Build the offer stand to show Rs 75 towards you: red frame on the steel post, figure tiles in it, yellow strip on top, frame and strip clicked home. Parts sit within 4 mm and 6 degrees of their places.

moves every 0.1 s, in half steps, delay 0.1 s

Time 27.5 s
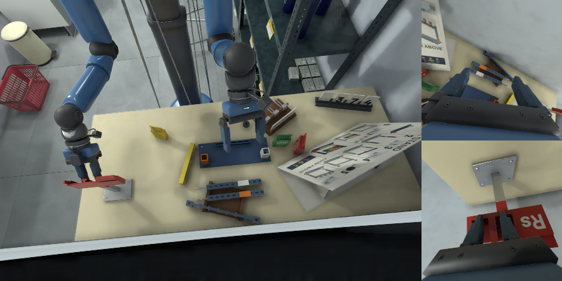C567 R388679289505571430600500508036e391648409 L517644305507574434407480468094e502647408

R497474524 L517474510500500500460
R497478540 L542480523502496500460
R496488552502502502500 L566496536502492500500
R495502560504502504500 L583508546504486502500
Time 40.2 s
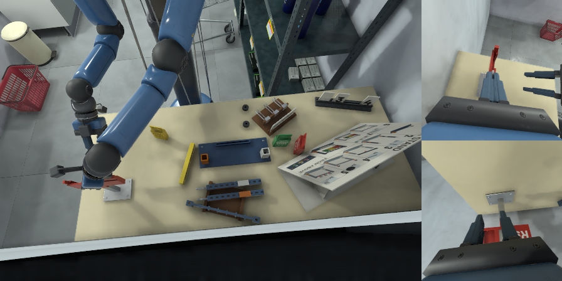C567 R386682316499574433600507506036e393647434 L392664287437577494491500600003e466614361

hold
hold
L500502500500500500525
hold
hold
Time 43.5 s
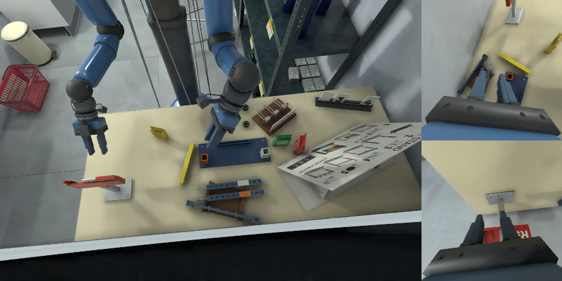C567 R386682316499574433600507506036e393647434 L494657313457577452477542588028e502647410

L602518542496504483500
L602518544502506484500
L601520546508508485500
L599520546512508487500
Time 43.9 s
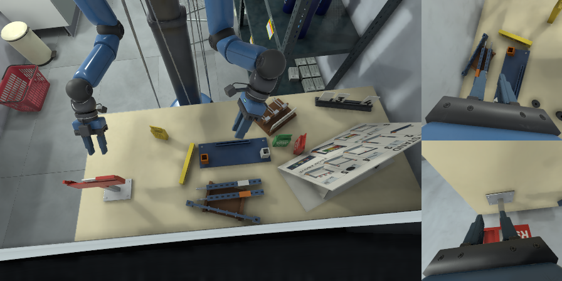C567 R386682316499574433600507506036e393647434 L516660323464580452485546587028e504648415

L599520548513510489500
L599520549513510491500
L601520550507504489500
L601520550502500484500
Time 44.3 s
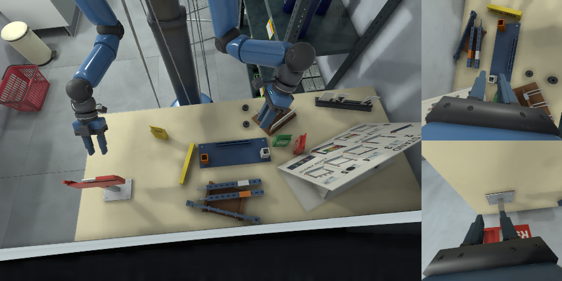C567 R386682316499574433600507506036e393647434 L538664334468586461494540592028e509647412

L599520549502500482500
L599520549504500482500
L601522552506502483500
L601524554510502481500
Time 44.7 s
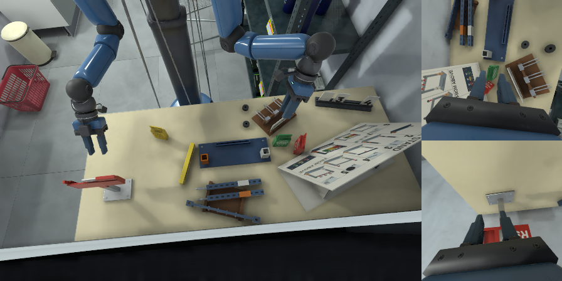C567 R386682316499574433600507506036e393647434 L559669345479590462499539592028e514647413

L598524555514504481500
L598524557518506484500
L598524559519506488500
L596524561521508490500
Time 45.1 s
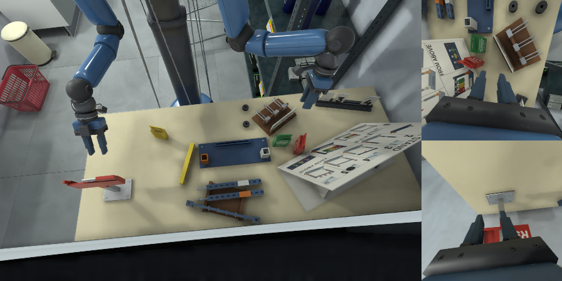C567 R386682316499574433600507506036e393647434 L581674357488595473507528596028e521645411

L592526563523508495500
L591526565524508499500
L589528564523508509500
L584530562522508517500
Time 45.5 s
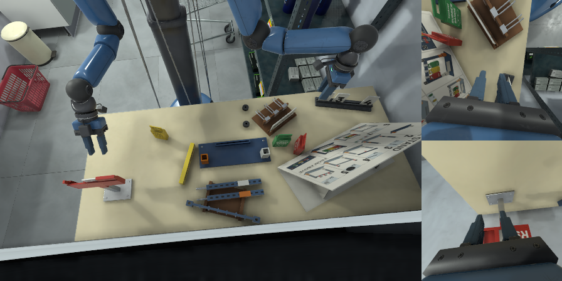C567 R386682316499574433600507506036e393647434 L603681373487599491513511599028e539638408

L568528556520506522500
L551526544515506524500
L531524528508504515500
L513520512504500504500
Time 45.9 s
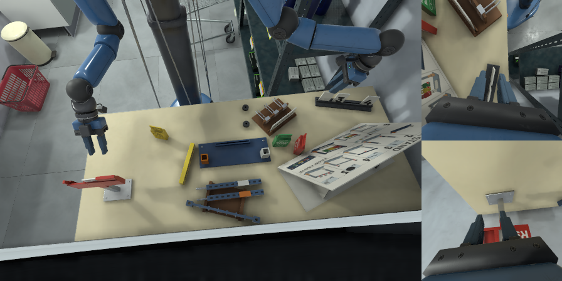C567 R386682316499574433600507506036e393647434 L615687382471596503517502599028e556626406

L500512502
hold
hold
hold
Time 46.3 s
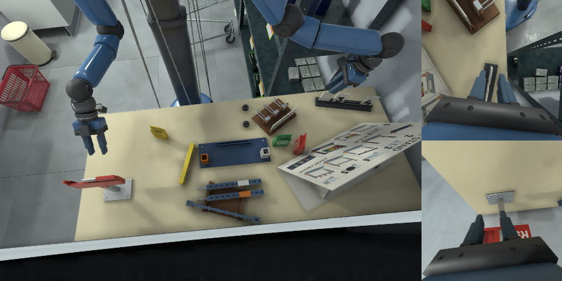C567 R386682316499574433600507506036e393647434 L615688382471596503516502599028e556626406

L504514500502502502500
L504528498
L502534498
L500534500
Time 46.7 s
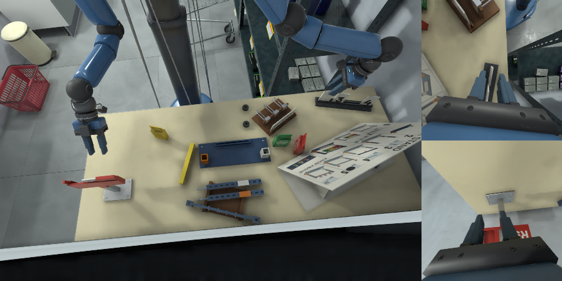C567 R386682316499574433600507506036e393647434 L615692382470595504517501599028e558625405

L500524500
L500514500
hold
L500502502
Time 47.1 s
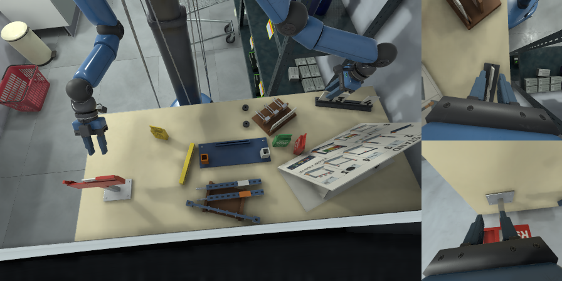C567 R386682316499574433600507506036e393647434 L615697382470595504517501599028e559623404

hold
L500500500
L500500500500500500472
hold
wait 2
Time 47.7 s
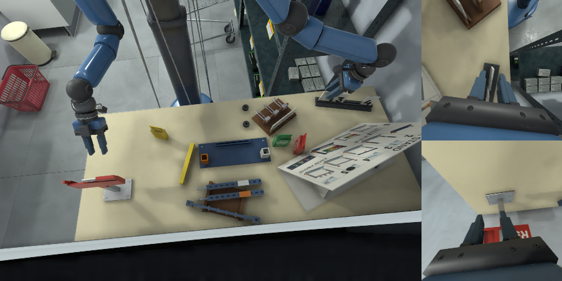C567 R386682316499574433600507506036e393647434 L615698382470595504517501599028e559623405

hold
hold
hold
hold
L500482500
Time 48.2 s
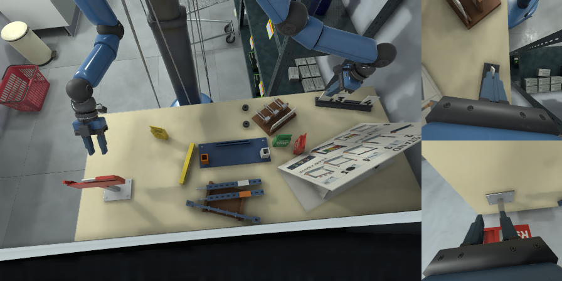C567 R386682316499574433600507506036e393647434 L615698382470595504517501599003e559623405

L496464498
L475452489496500498500
L452450478491498495500
L439458471483494488500
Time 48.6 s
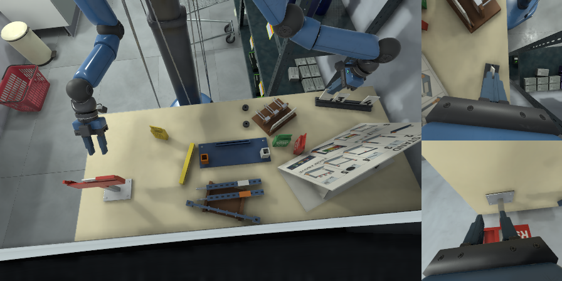C567 R386682316499574433600507506036e393647434 L614691381471596503517502599003e555627405

L435468466476492481500
L428472464472492481500
L418472460471492489500
L412474458472494497500
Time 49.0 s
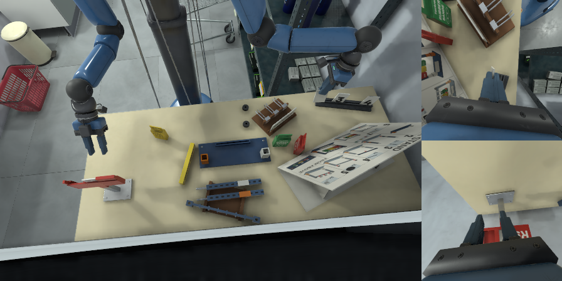C567 R386682316499574433600507506036e393647434 L599683374484598486513516598003e535640411

L410476456474496499500
L412476456474496497500
L412476456473494493500
L410476458473492491500
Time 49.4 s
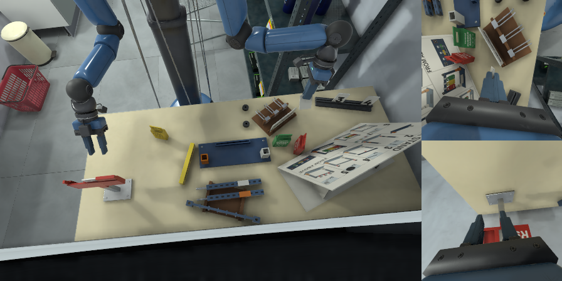C567 R386682316499574433600507506036e393647434 L578677364490593464510537592003e513647418

L410478460477494491500
L412480460483496494500
L412482462
L414484464
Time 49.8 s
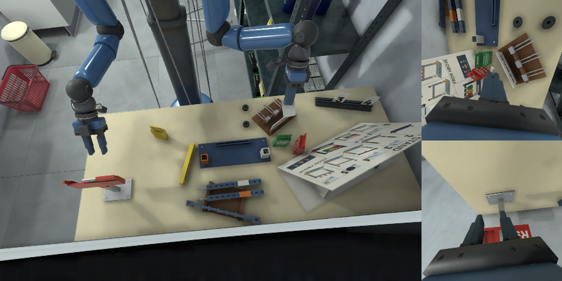C567 R385682316499574433600507506036e393647434 L560672356497587451509549587003e499648425

L415484464
L427486472
L444490480
L465494486
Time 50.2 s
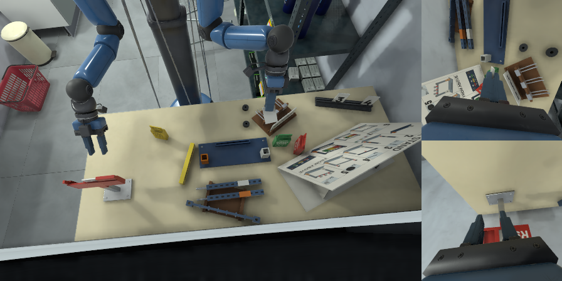C567 R386682316499574433600507506036e393647434 L541669348497587451508550586003e493648432

L487498494
hold
hold
hold
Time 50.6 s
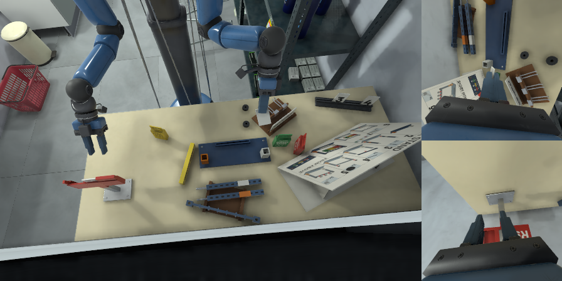C567 R386682316499574433600507506036e393647434 L538668347496587450508550586003e493648433

B500499499
B500492494
B499481484
B497469473
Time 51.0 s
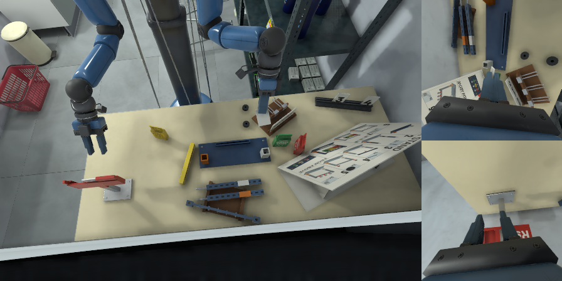C567 R383682317498574433600507505036e389647436 L535669345495587450509550586003e489648431

B496461467
B496459466
B497464470
B498475479
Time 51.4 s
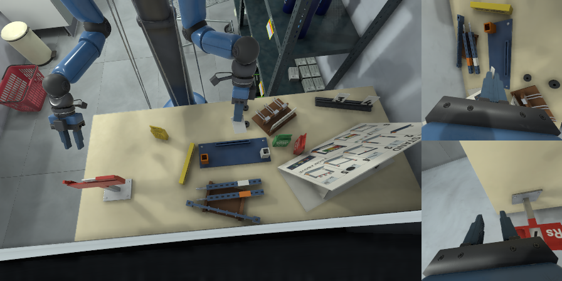C567 R352682325492574434600506495036e372647442 L507668338491587451518550585003e471648428

B499489490
hold
hold
hold
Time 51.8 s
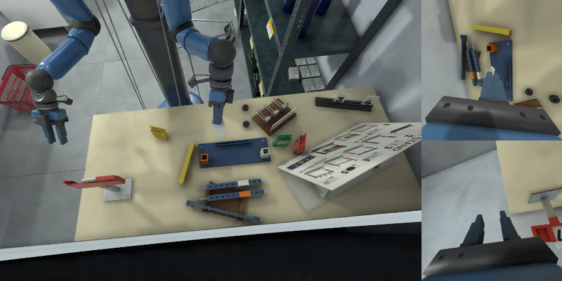C567 R344682328490574434600506492036e369647444 L498668337490587451521550584003e467648428

hold
hold
hold
hold
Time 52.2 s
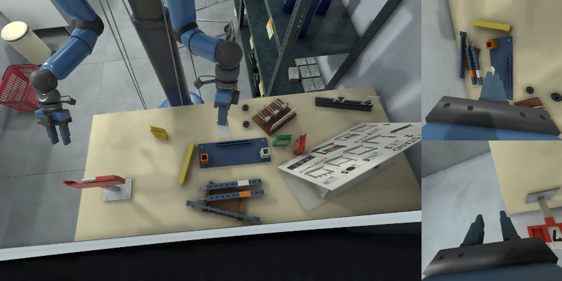C567 R346682327490574434599507492036e370647444 L501668336489587451520550584003e468648428

hold
hold
L502490500
L492476501
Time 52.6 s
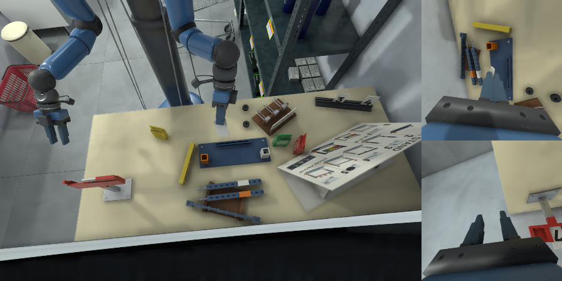C567 R345682327490574434599507492036e369647444 L500668336490587451520550584003e467648428

L468466500
L444462500502500500500
L422464495506498505500
L406468491509496509500
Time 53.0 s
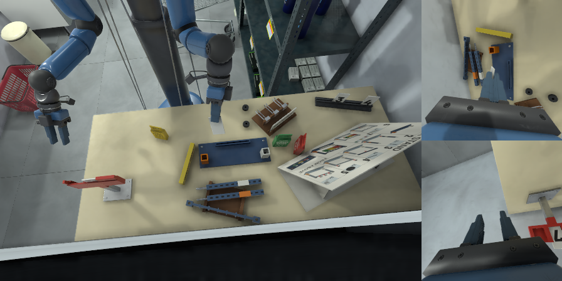C567 R345682327490574434599507492036e369647444 L494662336490587452520549585003e469648428

L401472485513496510500
L398476480513496510500
L396478476513494510500
L394480472513494512500
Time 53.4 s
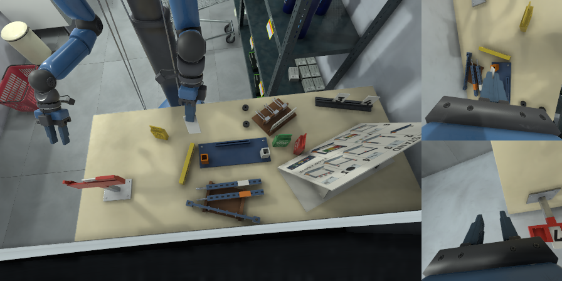C567 R345682327490574434599507492036e369647444 L472655334486590459515543589003e473648423

L395480466509494513500
L398482462505494513500
L400484460504494515500
L400484456506496515500
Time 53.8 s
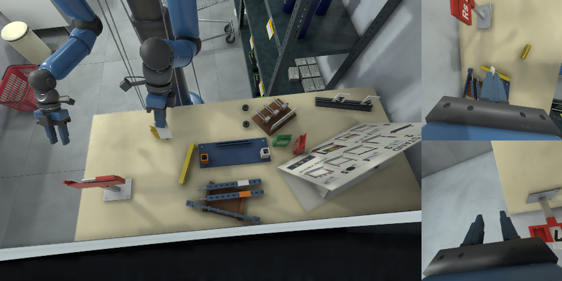C567 R345682327490574434599507492036e369647444 L449651327481591464507537592003e471648409

L403486453509496513500
L403488451511494513500
L403488449515494512500
L405490447517496510500
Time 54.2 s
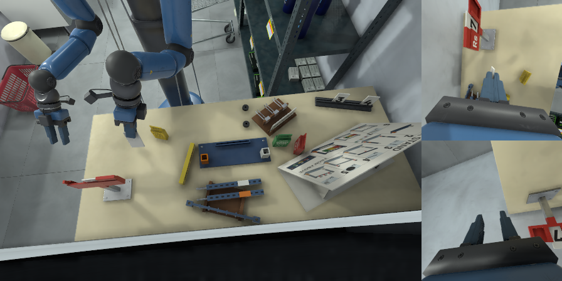C567 R345682327490574434599507492036e369647444 L428648317474591469499532595003e464644394

L408492445519496506500
L410494443524496503500
L414496442526496501500
L416498438526496501500
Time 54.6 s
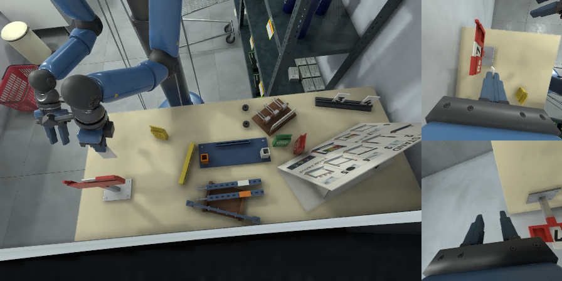C567 R345682327490574434599507492036e369647444 L407647305471594483495516599003e453635376

L419500434520496500500
L423504433512496501500
L438512443
L456516459502498504500
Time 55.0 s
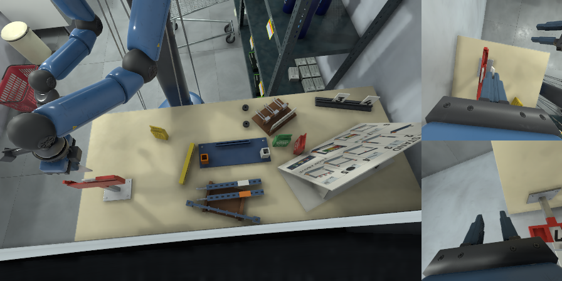C567 R345682327490574434599507492036e369647444 L387648290471596498492500600003e439615357

L478518477
L495514489
L502508496
hold
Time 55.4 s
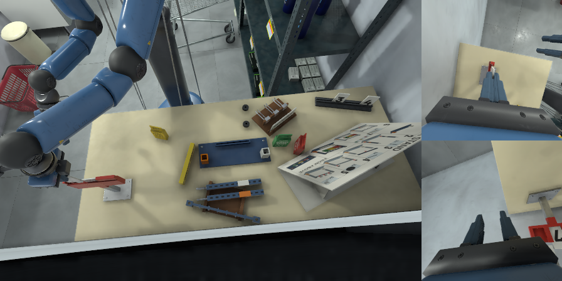C567 R345682327490574434599507492036e369647444 L382651286470595498491499600003e438613355

hold
hold
hold
L502500500
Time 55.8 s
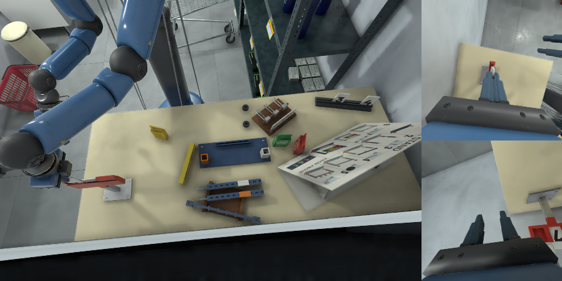C567 R345682327490574434599507492036e369647444 L383652286470595498491499600003e438613355

hold
L500500502
L494502501
L492502501498500498500
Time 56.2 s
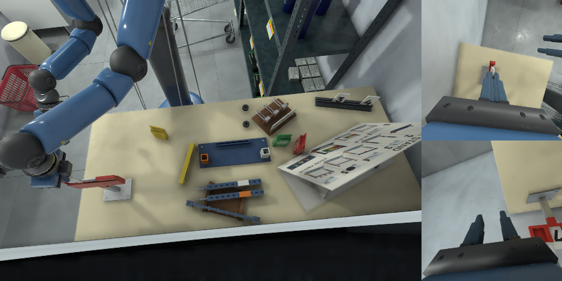C567 R345682327490574434599507492036e369647444 L383652286470595498491499600003e438613356

L492502501
L494504501
L498504500
L500504500
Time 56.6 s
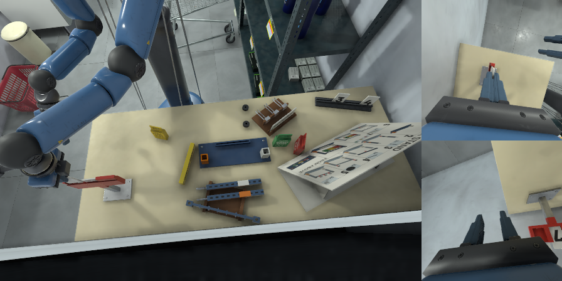C567 R345682327490574434599507492036e369647444 L381653286471596497491500600003e437612356

L502506500
L502510500
L500510500
L500508502
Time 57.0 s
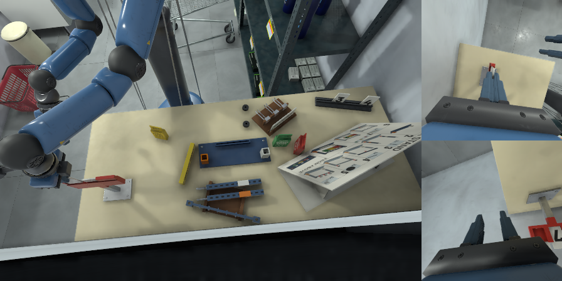C567 R345682327490574434599507492036e369647444 L381654286470595497491500600003e437613356

L500504502
hold
hold
hold
hold
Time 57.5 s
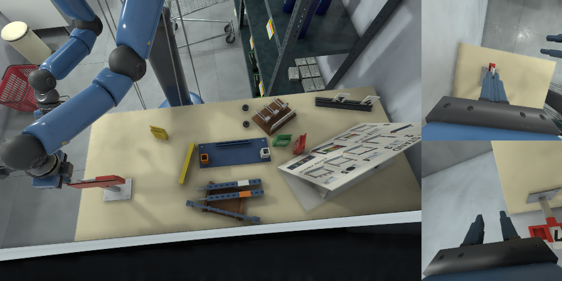C567 R345682327490574434599507492036e369647444 L381655286470596497491500600003e437613356

L500498500
hold
L500498500
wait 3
L500512502
L500526502
L500536500
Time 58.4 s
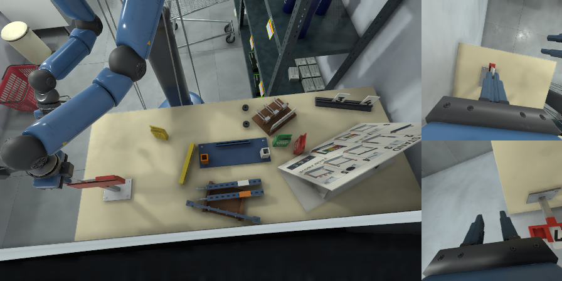C567 R345682327490574434599507492036e369647444 L381658286471596498491500600003e437613356

L500540500
L500532500
L500520500
L500510500
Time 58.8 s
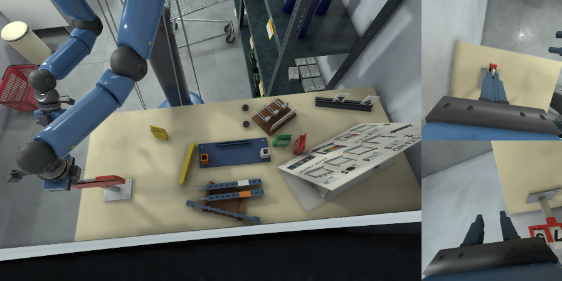C567 R345682327490574434599507492036e369647444 L381665286471596497491500600003e438614357

L500506500
L500502500
hold
hold
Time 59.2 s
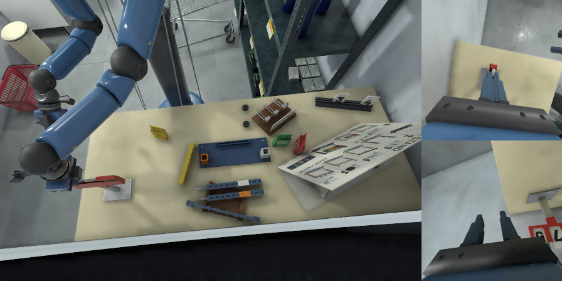C567 R345682327490574434599507492036e369647444 L381666286470595497491500600003e438614357

L500502500500500500525
hold
hold
hold
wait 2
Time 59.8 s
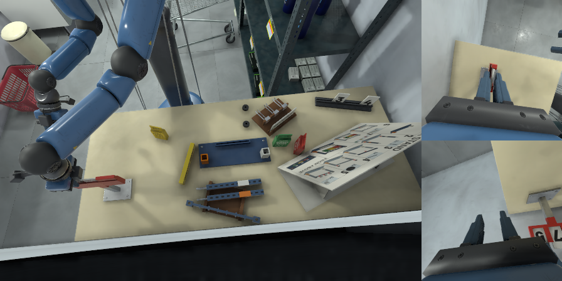C567 R345682327490574434599507492036e369647444 L381666286470595497491500600019e438614357

hold
hold
hold
hold
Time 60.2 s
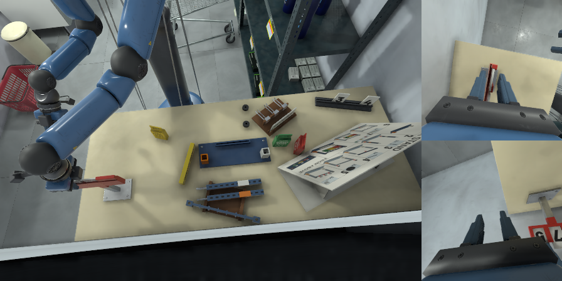C567 R345682327490574434599507492036e369647444 L381666286470595497491500600028e438614357

L502482500500500500514
L508464503
L527452509500496500500
L549452516500492500500
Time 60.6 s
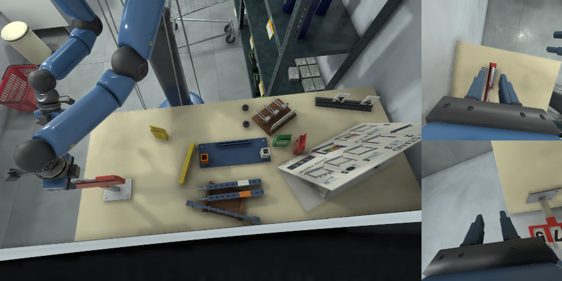C567 R345682327490574434599507492036e369647444 L383659287470595497490500600042e439616358

L570464522496482500500
L586482526494472499500
L588498526494466501500
L584506526494464501500
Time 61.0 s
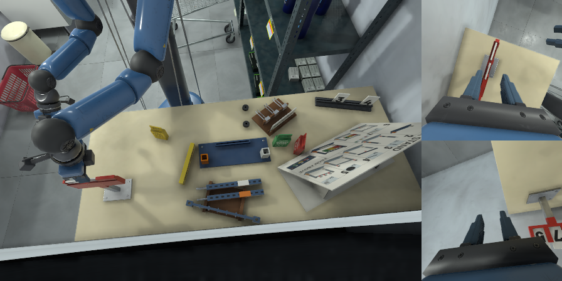C567 R345682327490574434599507492036e369647444 L398654291471595489475504597042e446625364

L582514523494464501500
L578520523492466503500
L578524523491466505500
L578528523491466505500
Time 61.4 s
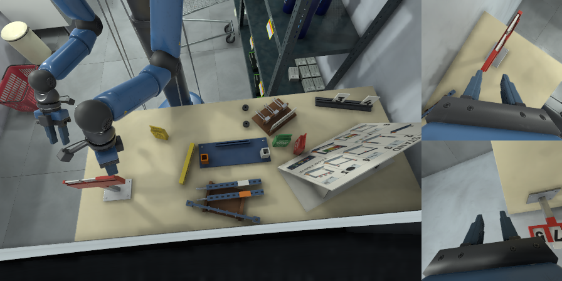C567 R345682327490574434599507492036e369647444 L416658296474593476450508586042e456636376

L576532523491466505500
L574536522491466507500
L572540520489466509500
L568542520489468509500
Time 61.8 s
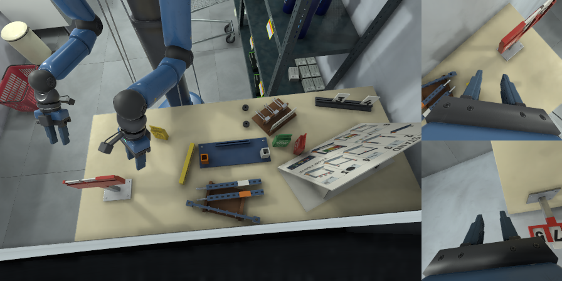C567 R345682327490574434599507492036e369647444 L433665301477590463429510569042e465644392

L566544520489468511500
L566548520489468511500
L564550519488468513500
L562552517490468513500
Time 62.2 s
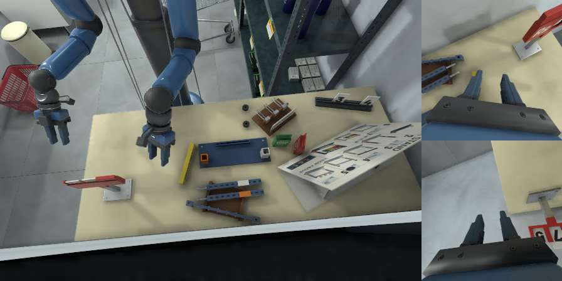C567 R345682327490574434599507492036e369647444 L450677306480583448411508546042e472648413

L560558517490470513500
L558564519488472515500
L551564516491478511500
L539560512495488506500
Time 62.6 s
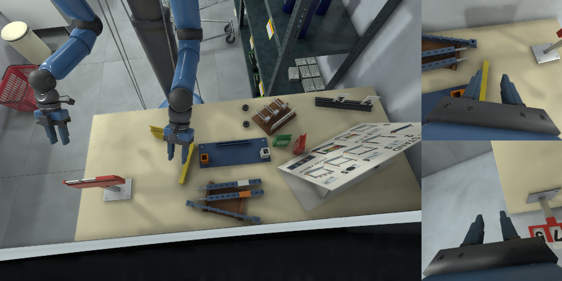C567 R345682327490574434599507492036e369647444 L462690310484577439404500526042e473648426

L521546506498494502500
L507530505
L500514502
L500504500
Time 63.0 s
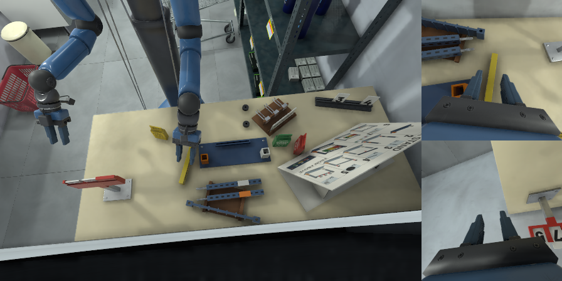C567 R345682327490574434599507492036e369647444 L465698311485577438403500524042e473648427

hold
hold
L496514500
L494532499
L496540500
